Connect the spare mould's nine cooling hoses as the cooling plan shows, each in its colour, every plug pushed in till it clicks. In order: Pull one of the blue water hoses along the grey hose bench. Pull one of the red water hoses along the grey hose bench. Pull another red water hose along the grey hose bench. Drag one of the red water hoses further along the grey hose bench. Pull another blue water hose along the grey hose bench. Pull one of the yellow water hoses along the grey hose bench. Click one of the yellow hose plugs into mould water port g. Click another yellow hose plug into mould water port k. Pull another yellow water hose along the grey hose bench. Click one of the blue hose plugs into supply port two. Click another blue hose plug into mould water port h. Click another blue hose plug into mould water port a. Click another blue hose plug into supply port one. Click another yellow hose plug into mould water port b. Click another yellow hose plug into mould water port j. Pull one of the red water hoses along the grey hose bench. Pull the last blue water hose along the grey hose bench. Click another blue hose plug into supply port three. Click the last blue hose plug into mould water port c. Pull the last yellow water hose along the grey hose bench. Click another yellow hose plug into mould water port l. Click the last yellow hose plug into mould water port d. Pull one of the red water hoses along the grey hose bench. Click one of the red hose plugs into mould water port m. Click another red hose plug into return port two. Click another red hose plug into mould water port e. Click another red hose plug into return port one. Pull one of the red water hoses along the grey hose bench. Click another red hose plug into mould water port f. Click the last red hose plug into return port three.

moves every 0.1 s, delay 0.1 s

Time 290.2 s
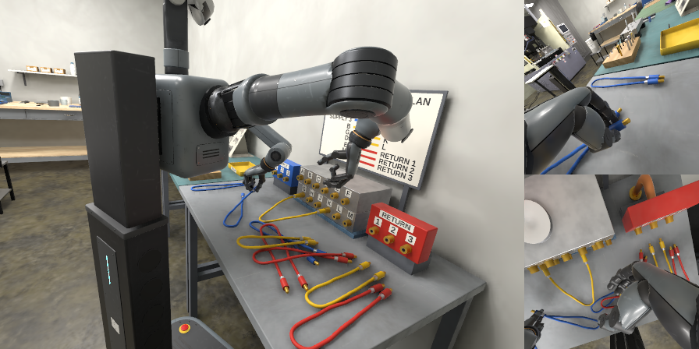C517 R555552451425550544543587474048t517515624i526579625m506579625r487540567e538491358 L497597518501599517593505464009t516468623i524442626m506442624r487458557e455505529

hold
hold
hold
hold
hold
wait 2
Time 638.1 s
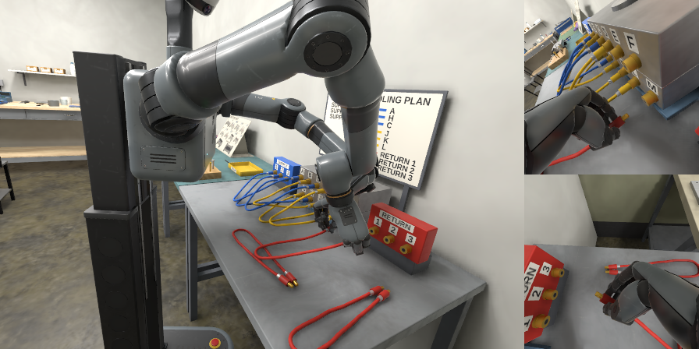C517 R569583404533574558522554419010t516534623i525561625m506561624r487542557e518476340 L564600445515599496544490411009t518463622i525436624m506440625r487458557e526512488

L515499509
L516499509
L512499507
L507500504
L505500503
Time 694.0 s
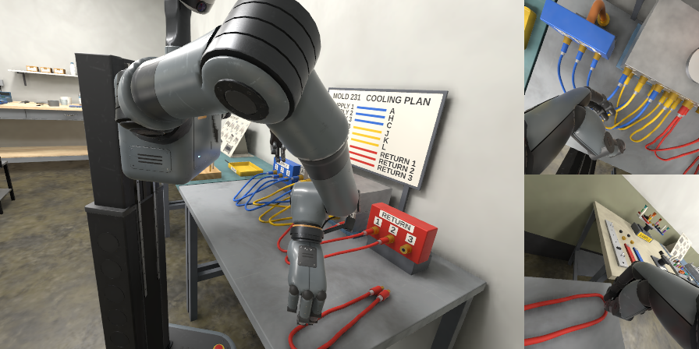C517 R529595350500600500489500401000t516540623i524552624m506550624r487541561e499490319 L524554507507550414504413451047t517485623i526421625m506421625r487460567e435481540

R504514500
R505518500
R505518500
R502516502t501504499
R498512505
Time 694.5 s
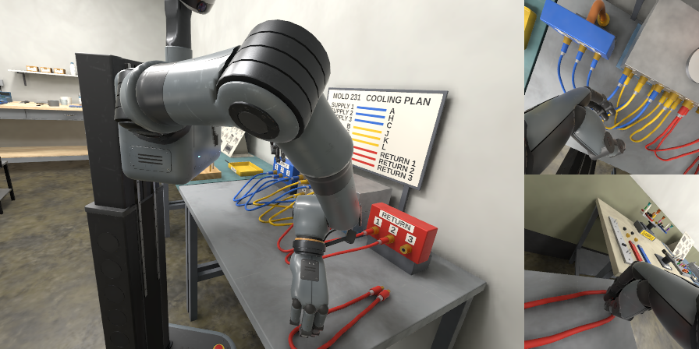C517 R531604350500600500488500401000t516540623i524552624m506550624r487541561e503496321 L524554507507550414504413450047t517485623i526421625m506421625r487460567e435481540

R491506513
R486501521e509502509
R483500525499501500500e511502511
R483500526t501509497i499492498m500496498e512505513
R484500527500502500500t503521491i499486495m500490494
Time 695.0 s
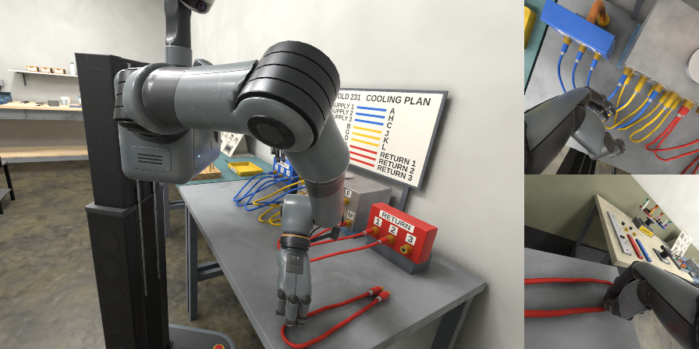C517 R523605361500600499487499401000t517541623i524552625m506549624r487541561e508498327 L524554507507550414504413450047t517485623i526421625m506421625r487460567e435481540

R484500527501504500500t505532484i498480492m500485491r500500499
R484500527500505500500t505532483i498480491m500486491r500501497
R484500528500505500500
R484500529500505500500m500487492r500501497
R484500528500505501500
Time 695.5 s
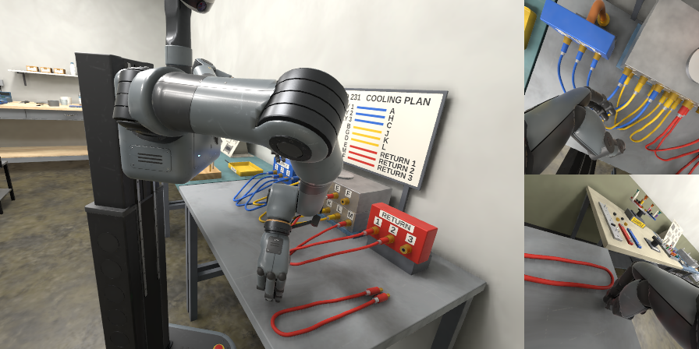C517 R514605376500600500479500402000t516543622i524549624m506547623r487542558e514504335 L524554507507550414504413450047t517485623i526421625m506421625r487460567e435481540

R485500527500505500500
R486500526500504500500t502508497i500497498m500500499r500501498
R486500526501503500500t501504498i500500499m500502500r500501498
R486500525501502500500r500501498
R487500524500501500500t500501499i500499499m500501501r500501498
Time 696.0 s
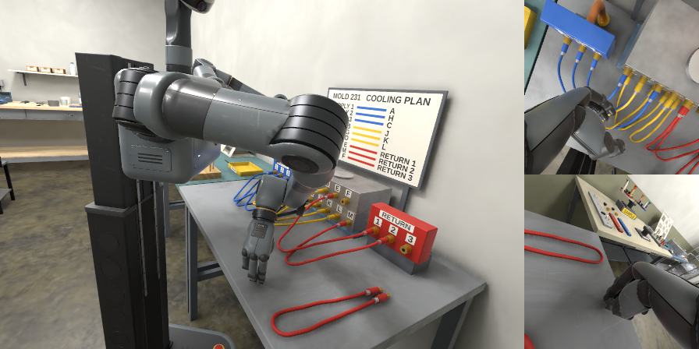C517 R505605390500600500472500404000t516542622i524552625m506550623r486544555e518511345 L524554507507550414504413450047t517485623i526421625m506421625r487460567e435481540

R488500523500501500500t500500499i500499500m500501501r500499501
R488500523m500501501r500499503
R488500523r500498505
R488500523t500501500r500499504
R489499521r500499503
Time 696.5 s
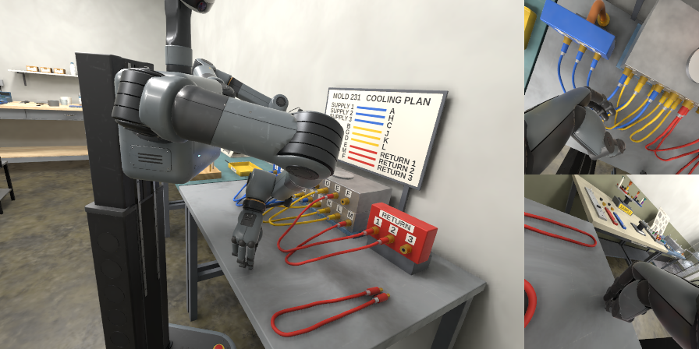C517 R498605403500600500471500404000t516541622i524552625m506550624r487542559e520517356 L524554507507550414504413450047t517485623i526421625m506421625r487460567e435481540

R494495514
R502490506
R509484499r500500501
R516479494
R526481489t500502500
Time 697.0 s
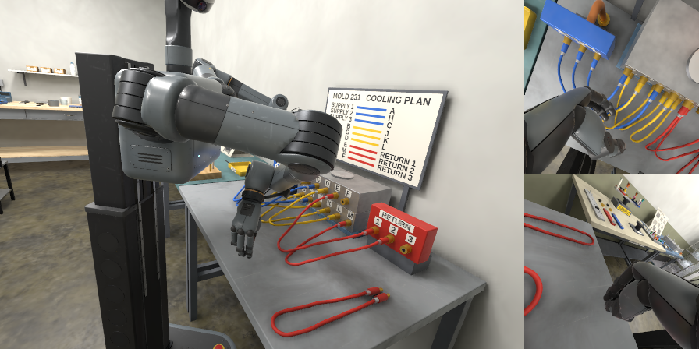C517 R500598405500600500471500404000t516541622i524552625m506550624r487541561e521513356 L524554507507550414504413450047t517485623i526421625m506421625r487460567e435481540

R535486485i500498499
R541493483
R542499482
R533501485m500499499
R521500491
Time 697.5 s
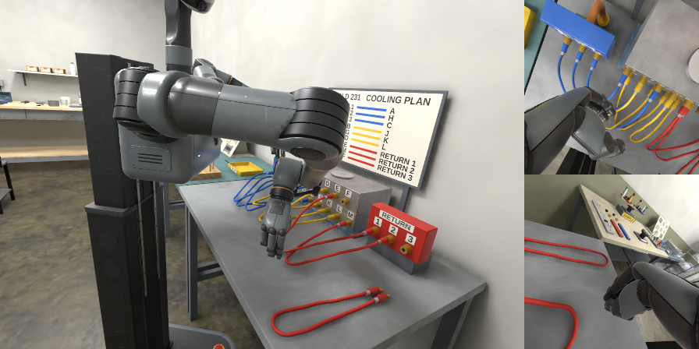C517 R520595398500600500471500404000t516541623i524552625m506551624r487541561e519506349 L524554507507550414504413450047t517485623i526421625m506421625r487460567e435481540

R510500496
hold
hold
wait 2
Rt500496501i501507502m500497497
Rt500480503i502519504m500490485r500500501
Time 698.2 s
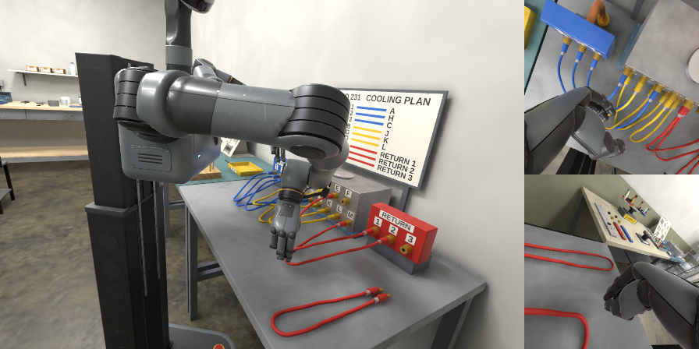C517 R523595397500600500471500404000t516541623i524553625m506550623r487541561e519506348 L524554507507550414504413450047t517485623i526421625m506421625r487460567e435481540

Rt499459502i504542501m500489467r500499503
Rt499454499i504543498m500496459r500499504
Rt501466497m500503469r500499504
Rt501481496i502518495r500500503
Rt501491497m500502495
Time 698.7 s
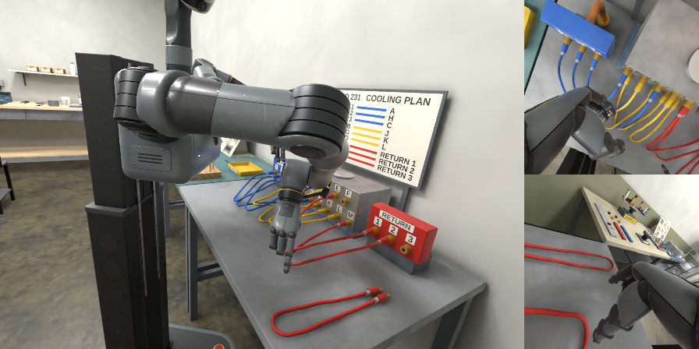C517 R523595397500600500471500404064t516491623i528600625m506543577r487540566e519506348 L524554507507550414504413450047t517485623i526421625m506421625r487460567e435481540

Rt501496499m500501498
Rt500504501i500501500
R500500496500498500500t500513502i499496500
R499500492500496500500t500516500i499490500
R498500485500492500500t500514496i499489499
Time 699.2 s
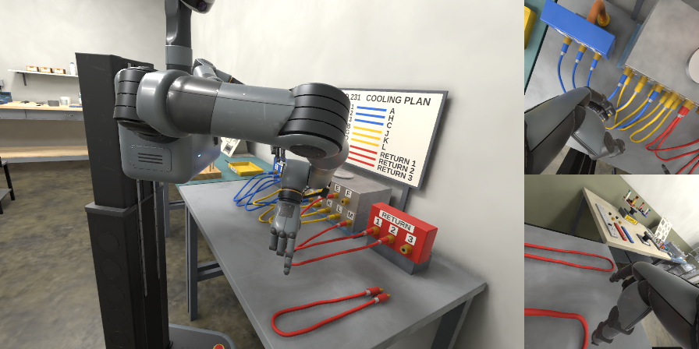C517 R523595395500600500474500403054t517499624i528596626m506544575r487540567e519505347 L524554507507550414504413450047t517485623i526421625m506421625r487460567e435481540

R497501477500488501500t500511490i499490495
R496501472500485501500t500512485i499489487
R496501470500484500500t500511488i499489485
R496501470500484500500t500510493i499490489
R496500470500484500500t500510498i499490495
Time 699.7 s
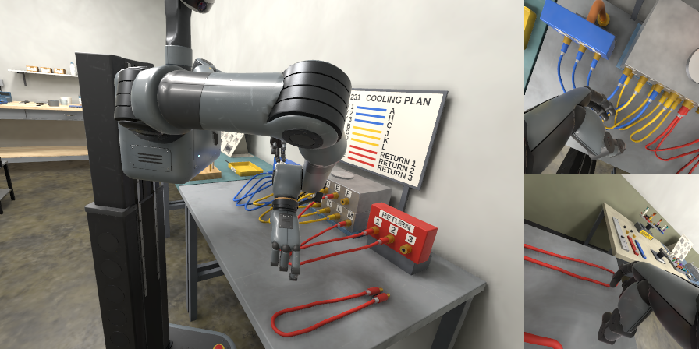C517 R522596380500600500502500400026t517518608i527577610m506544575r487540567e514498336 L524554507507550414504413451047t517485623i526421625m506421625r487460567e435481540

R497500471500484500500t500505500i499490499
R497501473500485500500t500503500i499495500
R497501478499488500500i499496500
R498500485499492500500
R499500492500496500500t500502500
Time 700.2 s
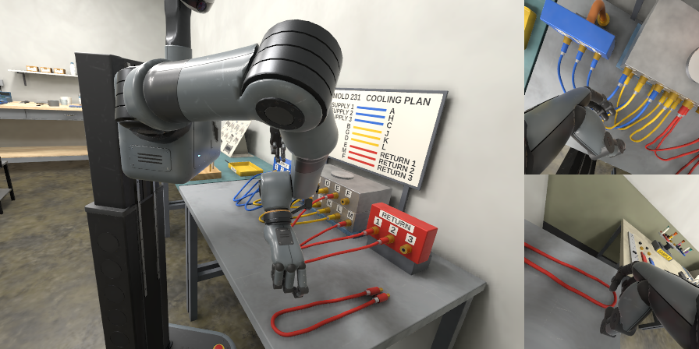C517 R521596367500600500527500404016t517523608i526567609m506544575r487540567e507492326 L524554507507550414504413450047t517485623i526421625m506421625r487460567e435481540

Rt500499500
Rt501503499i500496499m500500498r500500499
Rt500502500i500501500m500500499r500499500
Rt500501500i500501500r500499500
R500504500t500501500m500500501r500500501
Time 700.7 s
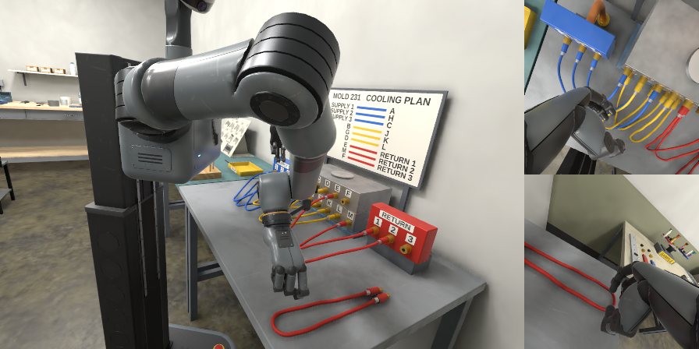C517 R521596367500600500528500404013t517526608i526566609m506544574r487540567e506492326 L524554507507550414504413450047t517485623i526421625m506421625r487460567e435481540

R500511500
R500518499
R500524499
R500523500
R500517500t500499500
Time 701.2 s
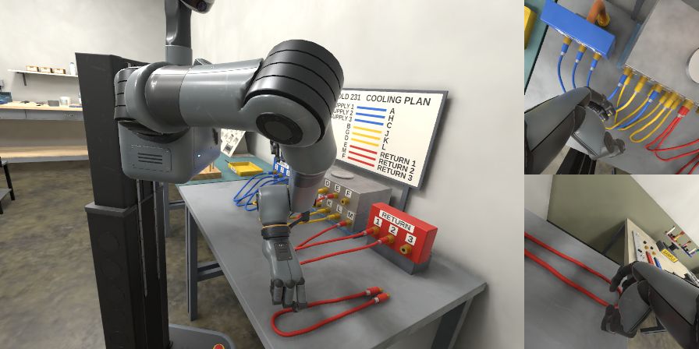C517 R521606367500600500528500404012t518527607i526567609m506544575r487540567e509499328 L524554507507550414504413450047t517485623i526421625m506421625r487460567e435481540

R500513500
R499511500
R500507500
R500503500500499500500
hold
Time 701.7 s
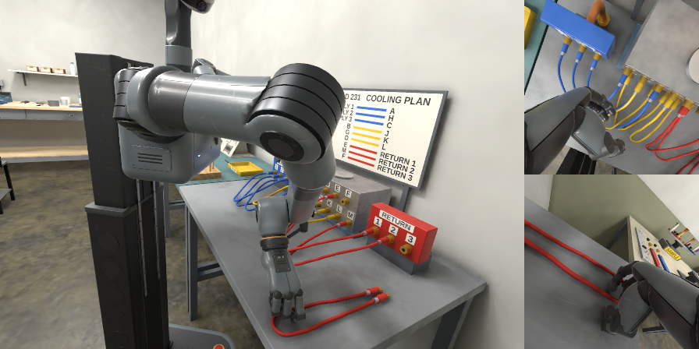C517 R521611367500600500528500404013t518526607i526567609m506544575r487540567e510502330 L524554507507550414504413450047t517485623i526421625m506421625r487460567e435481540

hold
R500501500
R500502500
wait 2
Rt500502500i500498500
Rt500505500i500495500
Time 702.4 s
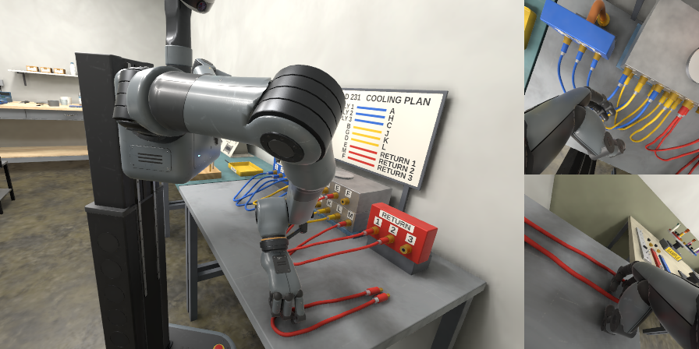C517 R521611367500600500528500404013t518526607i526566609m506544575r487540567e510503330 L524554507507550414504413450047t517485623i526421625m506421625r487460567e435481540

R500501500
Ri500496500
Ri500496500
Ri500496500
Rt500502500i500496500
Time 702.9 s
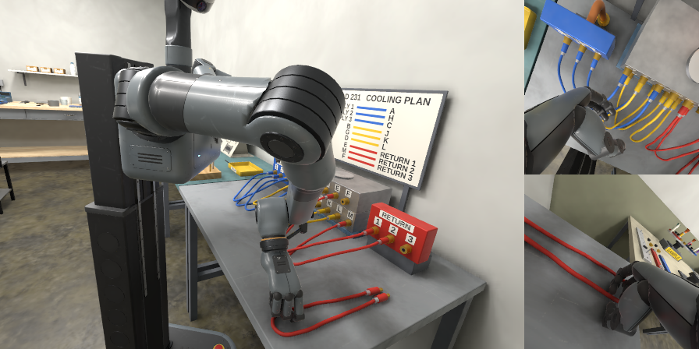C517 R521611367500600500528500404004t518531607i525559608m506544575r487540567e510503330 L524554507507550414504413450047t517485623i526421625m506421625r487460567e435481540

Ri500496501
Rt500503501i500496501
Rt500503501i500496501
Rt500504500i500495500
Rt500504500i500495500
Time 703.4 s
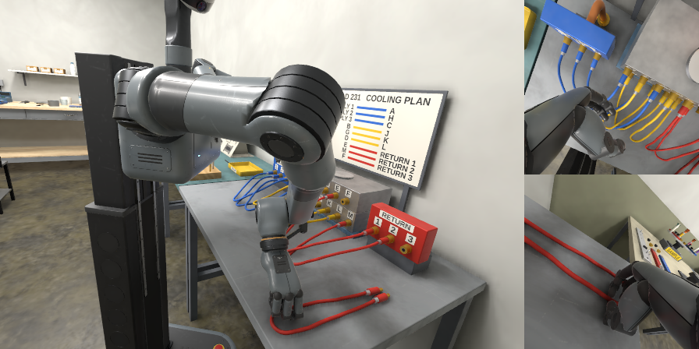C517 R521611367500600500528500404000t518534608i525554609m506544575r487540567e510503330 L524554507507550414504413450047t517485623i526421625m506421625r487460567e435481540

Rt500505500i500494499
Rt500508496i499493495m500500499r500500498
Rt502516492i499486490m500500497r500500497
Rt503522487i498480484
Rm500500497r500500497
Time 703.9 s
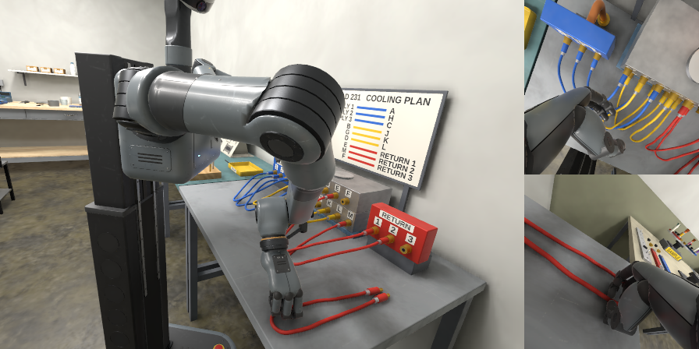C517 R521611367500600500528500404000t518535608i524553609m506544572r487540564e510503330 L524554507507550414504413450047t517485623i526421625m506421625r487460567e435481540

Ri499481486m500500497r500500497
Rm500500497r500500497
Rm500500497r500500497
Rm500500497r500500497
Rm500500497
R500501499m500500497r500501497
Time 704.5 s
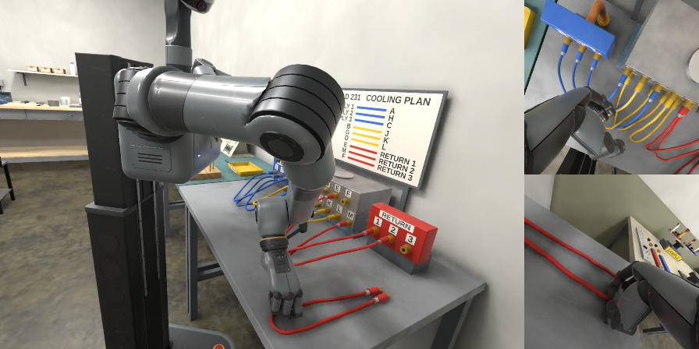C517 R521611367500600500528500404000t518535608i524553609m506544567r487540560e510503330 L524554507507550414504413450047t517485623i526421625m506421625r487460567e435481540

R500499500m500500497
R499496501
R498491504500501500500m500501498r500501499
R496488508500502500500
R494491514499505500500r500502499
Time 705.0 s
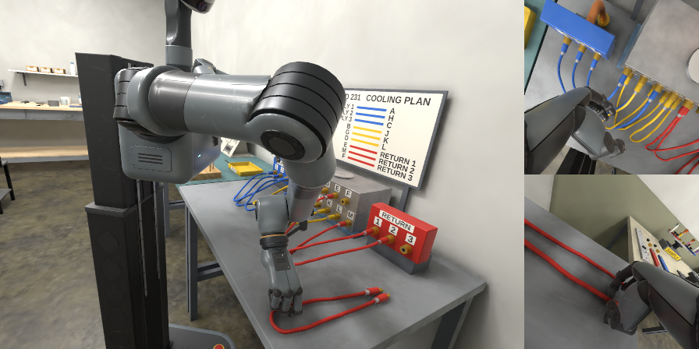C517 R520609368500600500527500404000t518535608i524553609m506545564r487542557e510501330 L524554507507550414504413450047t517485623i526421625m506421625r487460567e435481540

R492496520500509500500e510508515
R489499525500511500500
R488500528500512500500
R487500528500513500500
R487500528500513500500
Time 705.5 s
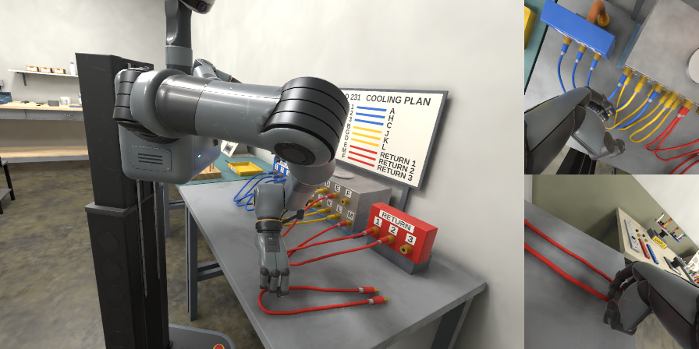C517 R514607380500600500509500400000t518535608i524553609m506545563r486543556e515508339 L524554507507550414504413450047t517485623i526421625m506421625r487460567e435481540

R487501528500513500500
R488501528500512500500
R489501527500512500500
R489501527500511500500
R488502526501511500500
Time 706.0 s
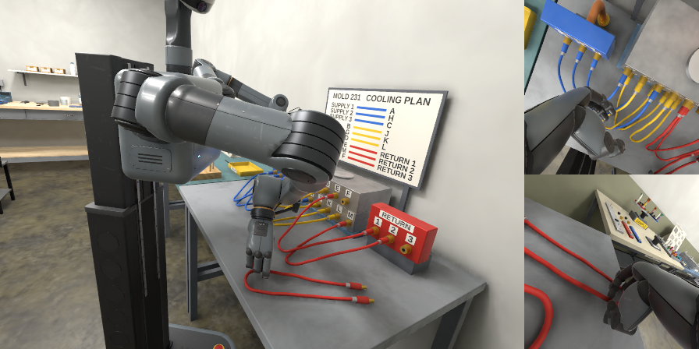C517 R507607395500600499484499401000t518535608i524553609m506545563r486543556e518518350 L524554507507550414504413450047t517485623i526421625m506421625r487460567e435481540

R488502525501511500500
R489501524500511500500
R490501522500510500500
R492501519500508499500
R494501514500506499500
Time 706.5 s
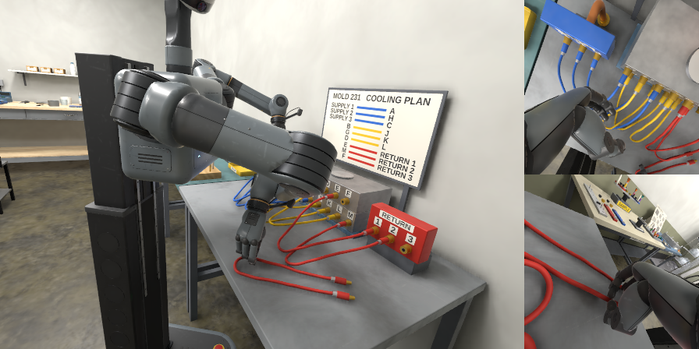C517 R500608408500600500465499406000t518535608i524553610m506545563r486543556e519525358 L524554507507550414504413450047t517485623i526421625m506421625r487460567e435481540

R496501509501504500500
R497501506
hold
R500500501500501500500
R500499500
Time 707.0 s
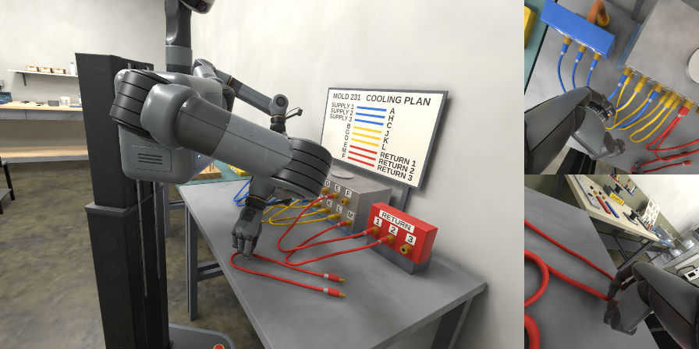C517 R498608412500600500460500408000t518535608i524553610m506545563r486543556e518527360 L524554507507550414504413450047t517485623i526421625m506421625r487460567e435481540

hold
hold
R500502500t503521488
R500503500t502515491i499488490m500499503r500499502
R500503500t500502498i500502497m500498507r500499505
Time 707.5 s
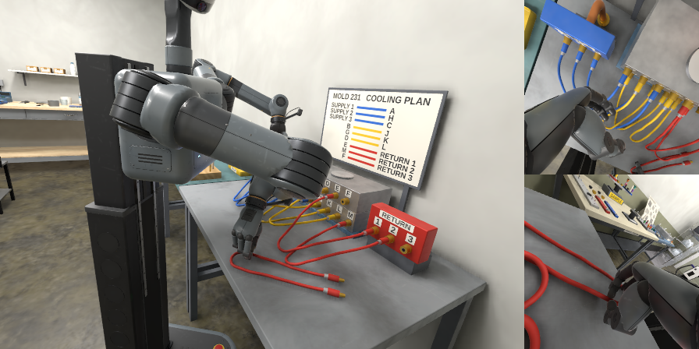C517 R498609412500600500459500409000t518535608i524553610m506545563r486543556e518527360 L524554507507550414504413450047t517485623i526421625m506421625r487460567e435481540

R500502499t499492501i501512499m500500507r500497508
Rt499490502i501513500m500499508r500499507
R500498500t500490502i501512501m500500506r500499505
R500493500t500496499i500505500r500500503
R500486500i500501500r500499502
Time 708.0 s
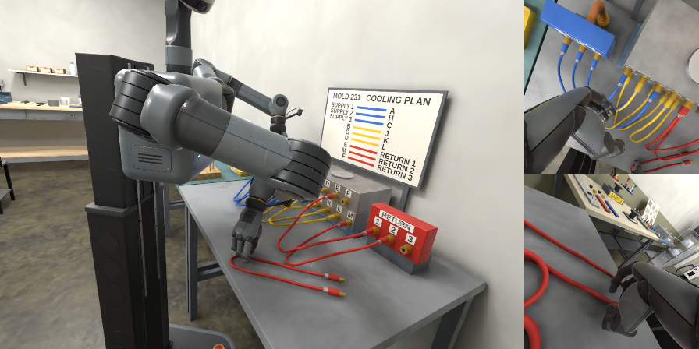C517 R498609412500600500459500409013t517526609i526567609m506543574r487541565e519527360 L524554507507550414504413450047t517485623i526421625m506421625r487460567e435481540

R500474500i500499500e506477500
R500464500e507469500
R500460500e505469498
R500461500e504466500
R500471500e503471501
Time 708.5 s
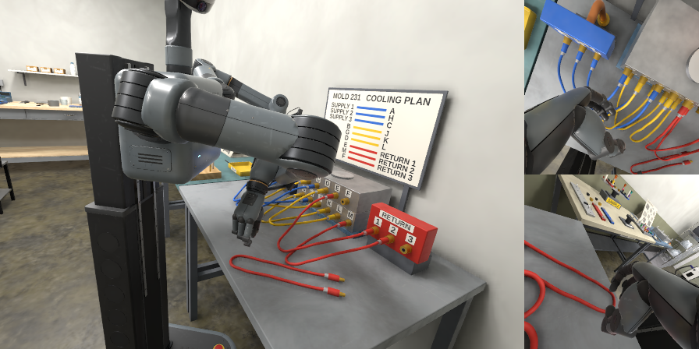C517 R498591412500600500460500409013t517526607i526567609m506543575r487540567e521511359 L524554507507550414504413451047t517485623i526421625m506421625r487460567e435481540

R500482500e501484501
R500491500e500495499
Re500499500
hold
hold
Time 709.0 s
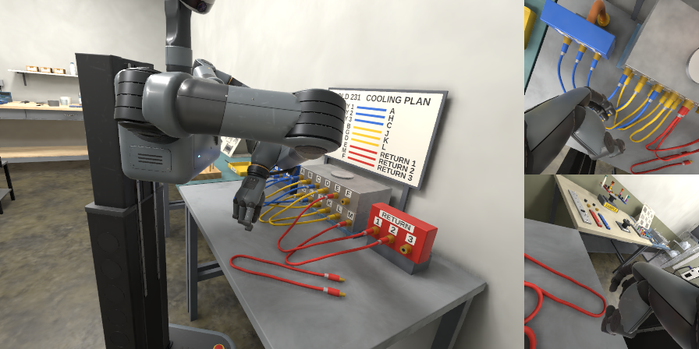C517 R498584412500600500460500409013t517526607i526567609m506543575r487540567e522507359 L524554507507550414504413450047t517485623i526421625m506421625r487460567e435481540

hold
Rt500498504i500504506m500500504
Rt500488512i501516514m500503520
Rt500477516i502530515m500524541
Rt500468510i503530508m500555543
Rt500474503i502522500m500554528
